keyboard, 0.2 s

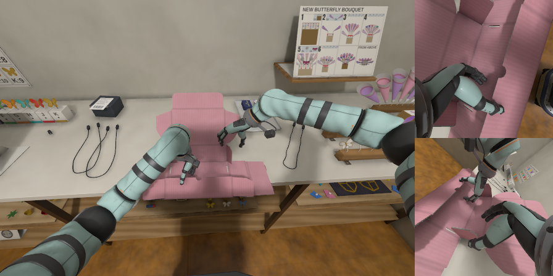R 93 426 402, 0 100 1, -99 0 14, 56, tips 13 5 104, 17 74 105, 4 74 105. L -71 522 326, -20 90 -39, -40 -44 -80, 61, tips 17 4 104, 18 -68 105, 3 -70 105. Base. Camera 1368, 1 70 71, 100 -1 0

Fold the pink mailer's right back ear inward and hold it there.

R> d2 f25 w1 x10 thumb 0 3 0 index 0 -2 0 middle 0 -2 0 L> x15
